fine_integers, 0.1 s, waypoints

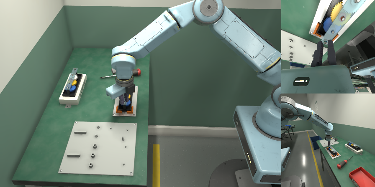R 648 -65 61, 0 0 -100, -72 -70 0, 13. Base. Camera 555 698 741, 3 -76 -65, -100 -4 0
64757,-6476,6146,28947,-12197,24,1339,0,0,0

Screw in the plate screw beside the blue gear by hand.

65027,-6672,6100,30945,-5464,15,1339,38,3,0
